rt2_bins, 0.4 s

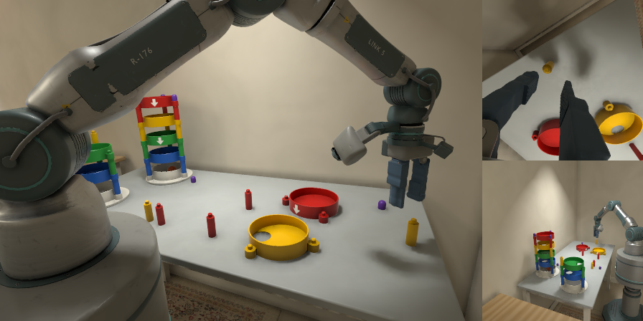R 468 -530 117, -1 0 -100, -70 71 1, 42. Base. Camera -181 -462 397, 86 43 -28, 43 -90 -6

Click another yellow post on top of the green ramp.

0 128 117 119 129 127 130 135 128 128 128
